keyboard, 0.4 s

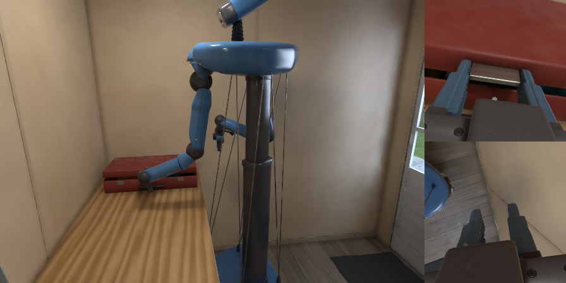R 37 574 1871, -3 94 35, -9 -35 93, 31. L -404 658 1626, -9 27 96, 100 0 10, 60. Base. Camera 785, -1 27 96, 100 2 0

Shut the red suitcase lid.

L> f4 x10
